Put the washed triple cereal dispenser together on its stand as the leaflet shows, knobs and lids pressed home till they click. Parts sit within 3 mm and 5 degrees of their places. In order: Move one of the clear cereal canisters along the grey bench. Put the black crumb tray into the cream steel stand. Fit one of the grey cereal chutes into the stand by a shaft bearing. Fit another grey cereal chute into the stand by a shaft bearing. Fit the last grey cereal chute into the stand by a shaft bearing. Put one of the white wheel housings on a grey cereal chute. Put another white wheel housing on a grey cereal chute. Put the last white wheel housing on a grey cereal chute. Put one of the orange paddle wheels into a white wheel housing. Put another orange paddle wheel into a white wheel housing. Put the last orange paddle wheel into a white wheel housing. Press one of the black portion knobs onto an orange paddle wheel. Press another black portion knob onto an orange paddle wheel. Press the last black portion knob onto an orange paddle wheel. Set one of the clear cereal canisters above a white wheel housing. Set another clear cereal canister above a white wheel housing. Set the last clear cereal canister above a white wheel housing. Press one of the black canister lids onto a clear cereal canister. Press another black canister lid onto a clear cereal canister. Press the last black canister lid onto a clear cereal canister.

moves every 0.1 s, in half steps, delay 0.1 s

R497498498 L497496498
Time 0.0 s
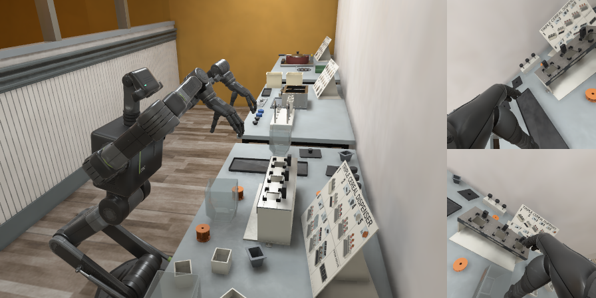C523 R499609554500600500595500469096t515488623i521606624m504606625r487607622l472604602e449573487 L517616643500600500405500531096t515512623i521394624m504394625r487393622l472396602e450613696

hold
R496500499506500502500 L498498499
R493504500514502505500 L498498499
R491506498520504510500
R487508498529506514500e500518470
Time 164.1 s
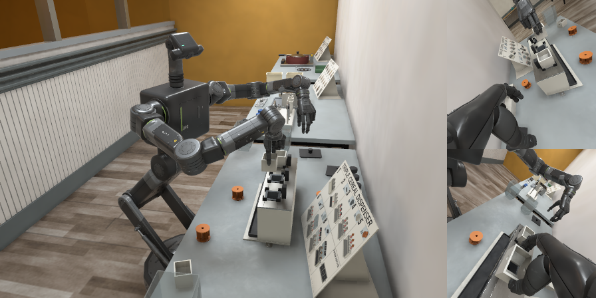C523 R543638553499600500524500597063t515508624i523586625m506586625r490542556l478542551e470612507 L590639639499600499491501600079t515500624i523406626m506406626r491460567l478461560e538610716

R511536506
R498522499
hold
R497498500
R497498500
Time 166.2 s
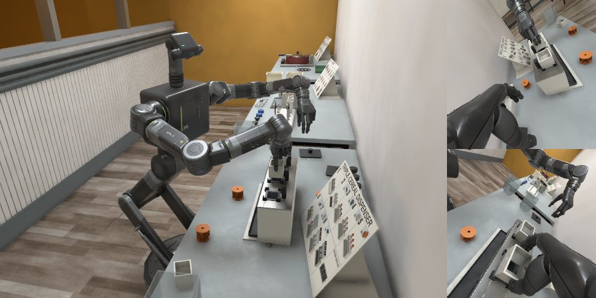C523 R548646556500600500524500597063t515508624i523586625m506586625r490542556l478542551e474616511 L590639638499600498491501600079t515500624i523406626m506406626r491460567l478461560e538610716

R496518499
R496518499
R498512499
hold
hold
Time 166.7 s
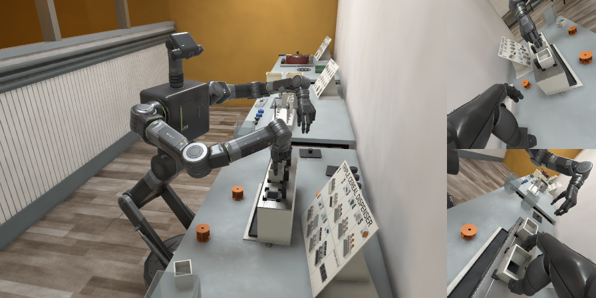C523 R548651555500600500524500597063t515508624i523586625m506586625r490542556l478542551e473618511 L590639638499600498491501600079t515500624i523406626m506406626r491460567l478461560e538610716

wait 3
Rt500508500i500496500m500496500
Rt499500500i500499500m500499500
Rt500499500i500501500m500501500
Rt500499500i500502500m500502500
Rt500499500i500503500m500503500
Rt500498500i500503500m500503500
Rt500493500i500506500m500506500r500500503l500499503
Rt500494500r500499503
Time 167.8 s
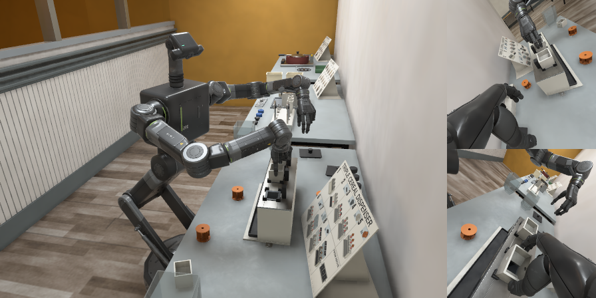C523 R548651556500600500524500597069t515505624i524589625m506589625r490542556l478542551e473618511 L590639638499600499491501600079t515500624i523406626m506406626r491460567l478461560e538610716

Rr500498507l501498506
Rr500499505l500499504
Rl500500503
Rr500500502l500500502
Rr500500502
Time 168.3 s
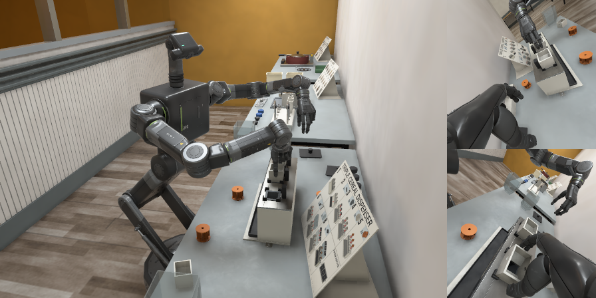C523 R548651556500600500524500597080t515499624i524594626m507594625r490540565l478540558e473618511 L590639638499600498491501600079t515500624i523406626m506406626r491460567l478461560e538610716

Rr500500502
Rr500500502l501500501
R497496500i500501500m500501500
R496482499e504484498
R494462498l500499501
R484436488500498500500
R467426478500496500500
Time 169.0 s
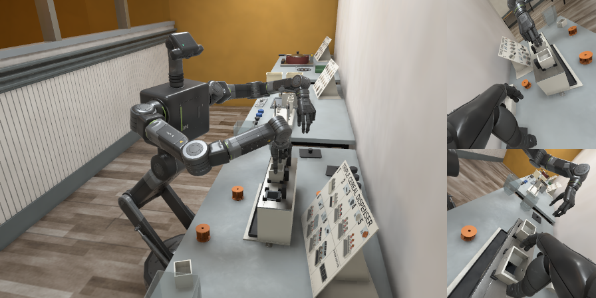C523 R548646555500600500524500597081t515499624i524595626m507595625r490540566l479539559e473616511 L590639638499600498491501600079t515500624i523406626m506406626r491460567l478461560e538610716

R438452459500494500500
R413494443500492500500
R400522434500492500500e414520442
R401526432500492500500
R400528434500490503500
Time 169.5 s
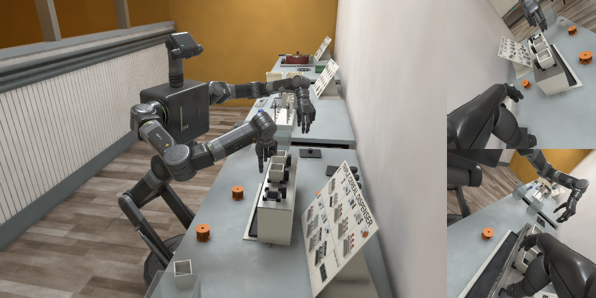C523 R530641543501600500518500598081t515499624i524595626m507595625r490540566l479539560e460615500 L590639638499600498491501600079t515500624i523406626m506406626r491460567l478461560e538610716

R401526435500490503500
R401528435502490501500
R400526434500490500500
R402528430500490500500
R406528426500490500500e407496484
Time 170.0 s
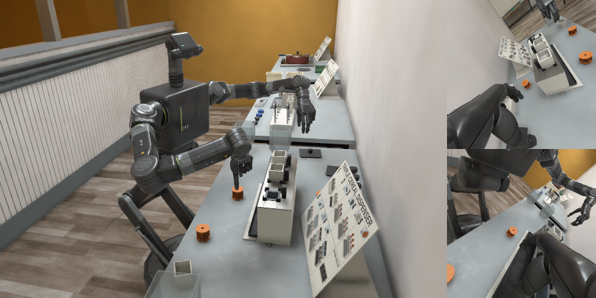C523 R505648526500600500510500600081t515499624i524595626m507595625r490540566l479539560e436619491 L590639638499600498491501600079t515500624i523406626m506406626r491460567l478461560e538610716

R413530423502490501500e416492490
R416530418500490503500e423490493
R421530415499490502500e432492497
R426532411499488502500e443492500
R430532406500488500500e456492502
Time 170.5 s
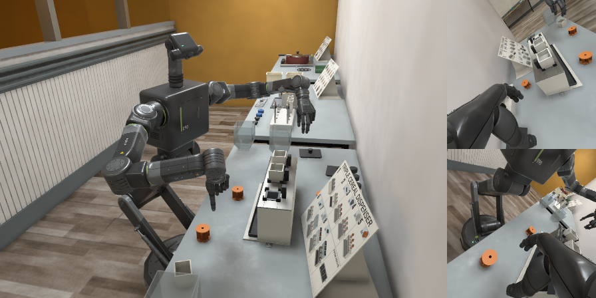C523 R482657503500600500500500600081t515499624i524595626m507595625r490540566l479539560e412617488 L590639638499600498491501600079t515500624i523406626m506406626r491460567l478461560e538611716

R436534405500488500500e469494502
R441532402500488500500e482494501
R442534400499488502500
R445532400499490502500
R447536404499490502500
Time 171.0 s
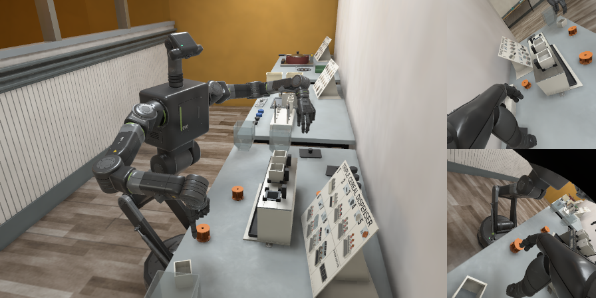C523 R469665480500600501491499600081t515499624i524595626m507595625r490540566l479539560e407616488 L590639638499600498491501600079t515500624i523406626m506406626r491460567l478461560e538610716

R452548413497490500500
R460558426497490500500
R476558455
R491544481
R500526497
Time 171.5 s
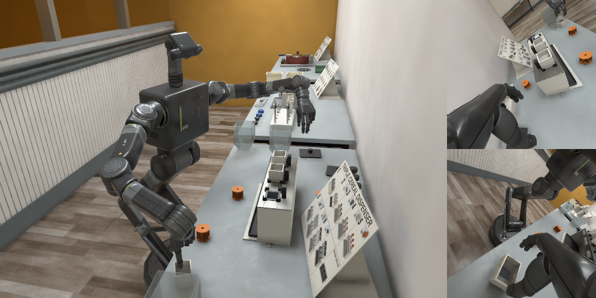C523 R459678462500600501484499599081t515499624i524595626m507595625r490540566l479539560e412620489 L590639638499600499491501600079t515500624i523406626m506406626r491460567l478461560e538610716

hold
hold
hold
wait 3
R502498501
hold
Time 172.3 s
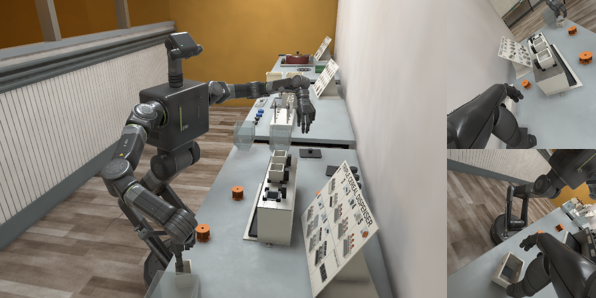C523 R459680462500600500484500599081t515499624i524595626m507595625r490540566l479539560e413620489 L590639638499600499491501600079t515500624i523406626m506406626r491460567l478461560e538610716

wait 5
R500500500
hold
hold
hold
R503508500500498500500
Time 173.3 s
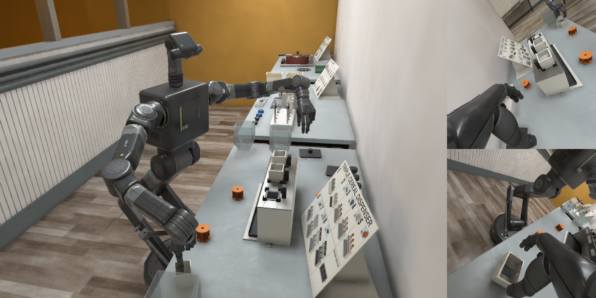C523 R460680462500600500484500599081t515499624i524595626m507595625r490540566l479539560e413620489 L590639638499600499491501600079t515500624i523406626m506406626r491460567l478461560e538610716

R507520498
R507534498
R501542498
R500540500
R497530500
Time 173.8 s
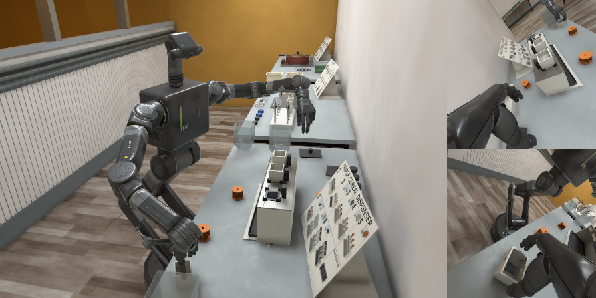C523 R461687462500600500483500599081t515499624i524595626m507595625r490540566l479539560e417623490 L590639638499600499491501600079t515500624i523406626m506406626r491460567l478461560e538610716

R500514500
hold
hold
R497498500
hold
hold
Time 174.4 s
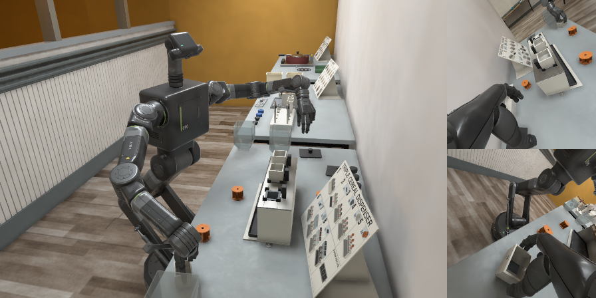C523 R461690462500600500483500599081t515499624i524595626m507595625r490540566l479539560e418625490 L590639638499600499491501600079t515500624i523406626m506406626r491460567l478461560e538610716

hold
Rt500505500i500496500m500495500
hold
Rt500505500i500496500m500495500
Rt500505500i500496500m500495500
Rt500505500i500496500m500495500
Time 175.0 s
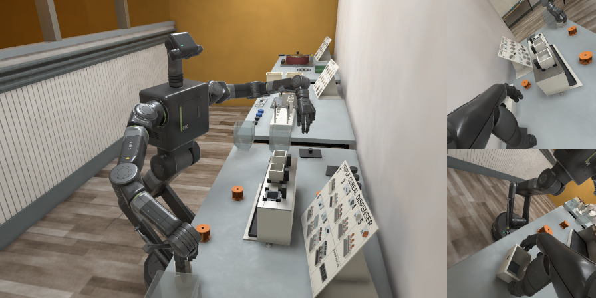C523 R461690462500600500483500599069t515505624i523590626m506589625r490540566l479539560e418625490 L590639638499600499491501600079t515500624i523406626m506406626r491460567l478461560e538610716

Rt500505500i500496500m500495500
Rt500499500i500496500m500500499
Rt500501500i500501500
Rt500507500i500498500m500497500r500500499l500500499
Rt501514500i500496500m500494500r500500497l501500498
Rt501516499i500492500m500492499l501500497
Rr500500497
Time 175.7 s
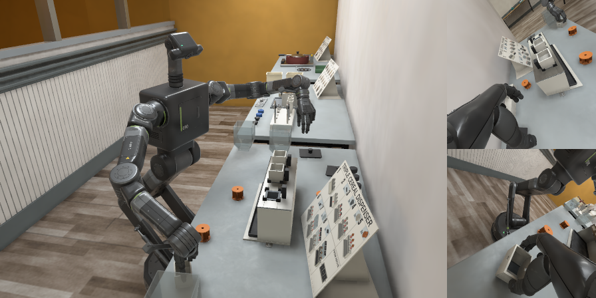C523 R461690462500600500483500599064t515508624i524587625m507587625r490540564l479539558e418625490 L590639638499600499491501600079t515500624i523406626m506406626r491460567l478461560e538610716

Ri499492500m500491499r500500497l501500497
Rr500500497
Rt500515499r500500497l500500498
Rr500500497l500500498
hold
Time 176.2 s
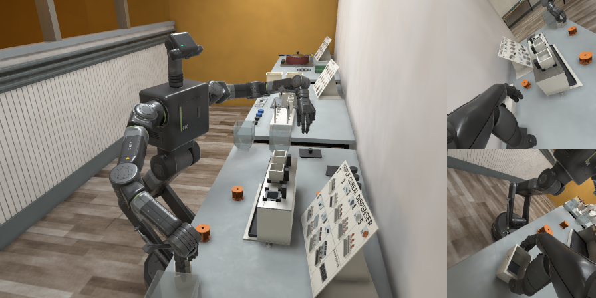C523 R461690462500600500483500599063t515508624i523586626m507586625r491540560l479539554e418625490 L590639638499600499491501600079t515500624i523406626m506406626r491460567l478461560e538610716

R500496500r500501498l500501498
R500482500
R500460503
R508430513498502499500r499501498l500501499e473470490
R517410530500504497500e466466490
R532412554500510500500e470474493
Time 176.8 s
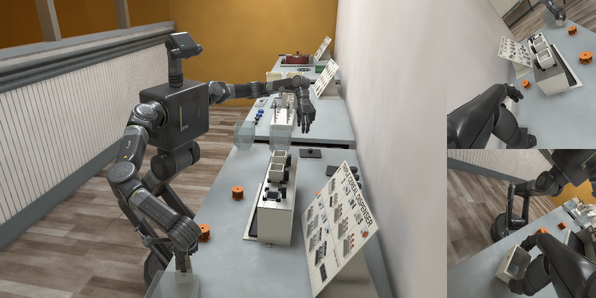C523 R462681463500600499484501599063t515508624i523586626m507586625r490541557l479540552e413620489 L590639638499600499491501600079t515500624i523406626m506406626r491460567l478461560e538610716

R547428574502514501500r500502499l500501499e480484497
R554440585502514501500
R558444587501514498500
R564444585501516498500
R571446582503516500500
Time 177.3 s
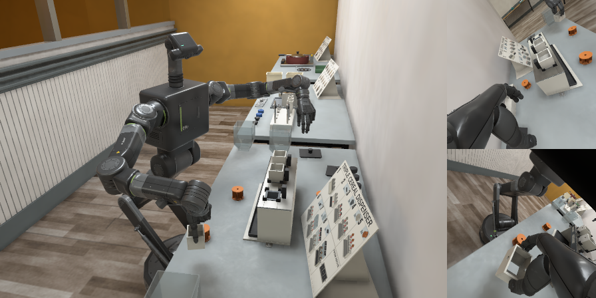C523 R473665480500600499494501600063t515508624i523586626m507586625r490543556l478541551e410617488 L590639638499600499491501600079t515500624i523406626m506406626r491460567l478461560e538610716

R577448577503514500500
R582452570501514498500
R589452565501514498500e567496500
R594452562501512498500e578492503
R594456554500512500500e586490508
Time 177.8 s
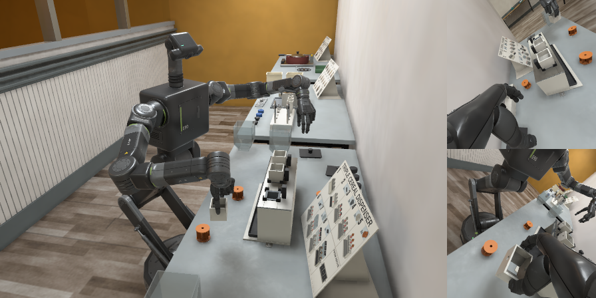C523 R493652500500600500507500600063t515508624i523586626m507586625r490543556l478541551e422618488 L590639638499600499491501600079t515500624i523406626m506406626r491460567l478461560e538610716

R599458551500512500500e591490515
R599460548500512500500e593486519
R602460548501510498500e594482524
R600460546500510497500
R598462545500510497500
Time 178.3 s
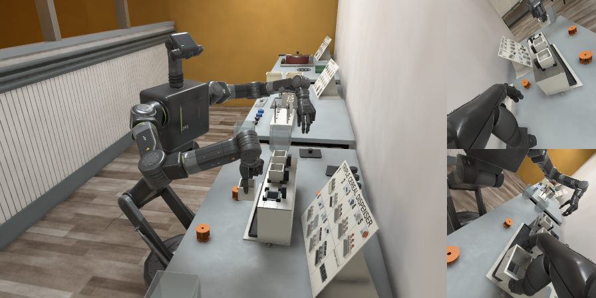C523 R518642513499600500517500599063t515508624i523586626m507586625r490543556l478541551e445614492 L590639638499600499491501600079t515500624i523406626m506406626r491460567l478461560e538611716

R590486544498510499500
R574514535498508499500
R545534520
R515536506501502498500
R498524499501502498500
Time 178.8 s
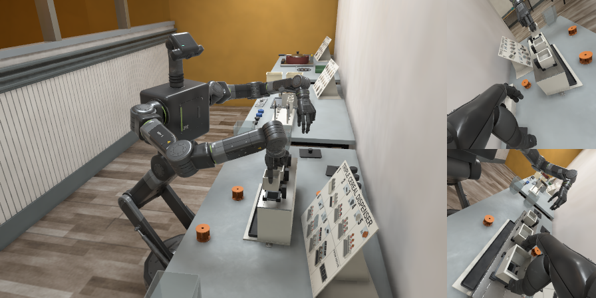C523 R539641523499600500523500597063t515508624i523586626m507586625r490543556l478541551e463612501 L590639639499600498491501600079t515500624i523406626m506406626r491460567l478461560e538610716

R496510499
hold
hold
hold
hold
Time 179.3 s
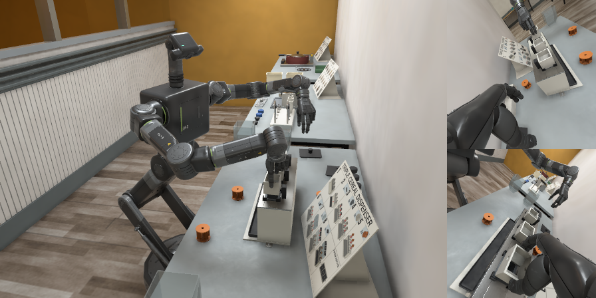C523 R540645523500600500524500597063t515508624i523586626m507586625r490543556l478541551e463614502 L590639638499600498491501600079t515500624i523406626m506406626r491460567l478461560e538610716

hold
hold
hold
R494496498
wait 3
R498500499
R500502500500498500500
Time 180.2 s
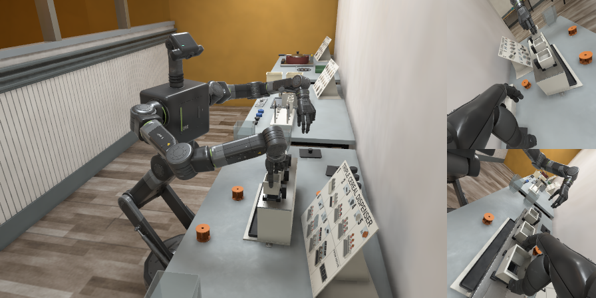C523 R539645523500600500524500597063t515508624i523586626m507586625r490543556l478541551e463614501 L590639638499600498491501600079t515500624i523406626m506406626r491460567l478461560e538610716

R500504500
R500502500500498500500
R498504499
R497508500
R497516500
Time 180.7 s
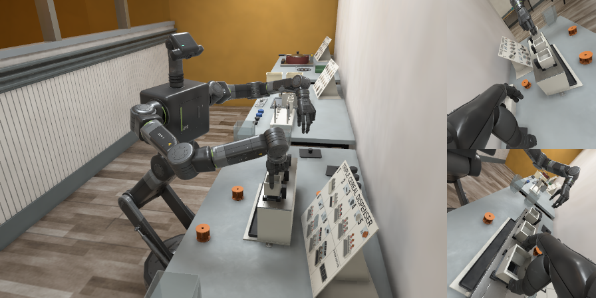C523 R540646523500600500523500597063t515508624i523586626m507586625r490543556l478541551e463614502 L590639638499600498491501600079t515500624i523406626m506406626r491460567l478461560e538610716

R497518500
R498516499
R498512499
hold
R496500499
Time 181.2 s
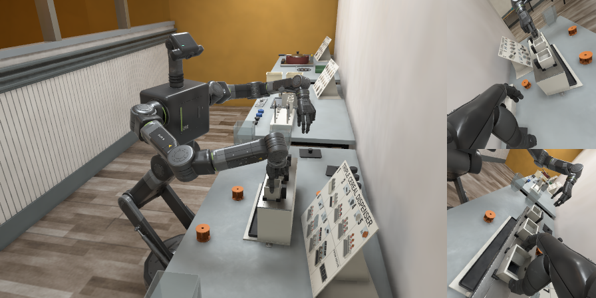C523 R540651523500600500523500597063t515508624i523586626m507586625r490543556l478541551e463616502 L590639638499600498491501600079t515500624i523406626m506406626r491460567l478461560e538610716

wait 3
Rt501508500i500496500m499496500
Rt501500500i500499500m500499500
Rt500499500i500501500m500501500
Rt500499500i500502500m500502500
Rt500498500i500503500m500502500
Rt500498500i500503500m500503500
Rt500493500i500506500m500506500r500498504l500499503
R497498500t500494500i500504500r500499504
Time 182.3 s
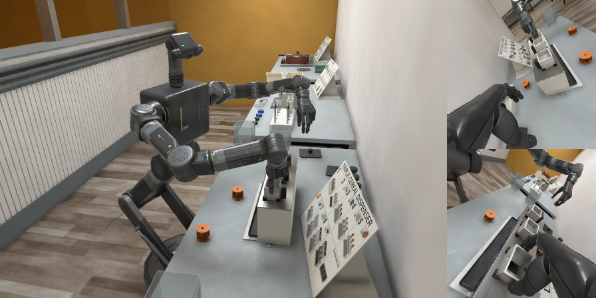C523 R540651523500600500523500597071t515504624i524590626m506590625r490543556l478541551e463617502 L590639638499600498491501600079t515500624i523406626m506406626r491460567l478461560e538610716

Ri500503500r500498507l501498506
Rl500499504
Rr500500503l500500502
Rr500500502l500500502
Rr500500502
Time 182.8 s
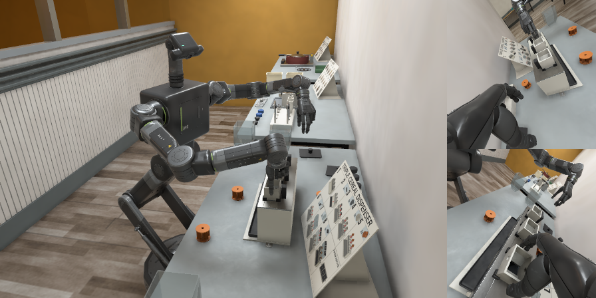C523 R540651523500600500523500597080t515499624i524594626m506594625r490541565l478539558e463617502 L590639638499600498491501600079t515500624i523406626m506406626r491460567l478461560e538610716

hold
Rr500500502l501500501
R497496500l501500501
R497484500
R498468499l500500501e502480497
R498446499500498497500e505468496
R498432499e507464498
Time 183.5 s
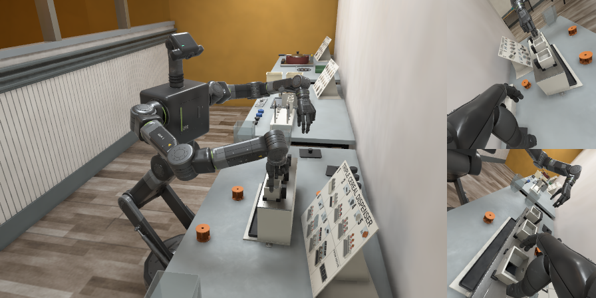C523 R540645523500600500523500597080t515499624i524594626m506594625r490541566l479539560e463613502 L590639638499600498491501600079t515500624i523406626m506406626r491460567l478461560e538610716

R497438500500500500500
R497456500
R497476500
hold
hold
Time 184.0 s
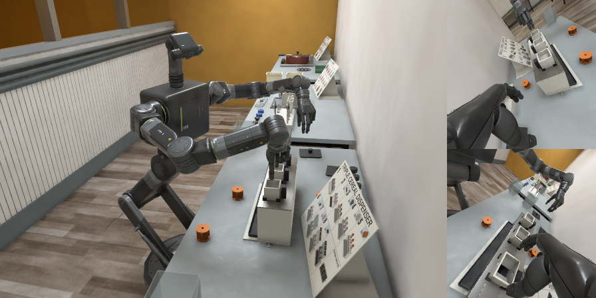C523 R540636523500600500523500597080t515499624i524594626m506594625r490541566l479539560e465609502 L590639639499600499491501600079t515500624i523406626m506406626r491460567l478461560e538610716

hold
Ri500501500m500499500
Rt500498500i498504500m499488499
Rt500493500i495507500m498461481
Rt500491499i493509498m499455463
Rt500492499i494506498m501469457
Rm501487472
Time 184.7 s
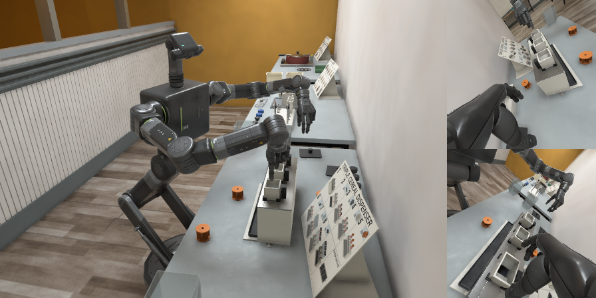C523 R540636523500600500523500597072t515492624i519603625m505556606r490541566l479539560e465609502 L590639638499600498491501600079t515500624i523406626m506406626r491460567l478461560e538610716

Rm501496489
Rm501498493
hold
Rm500500497
hold
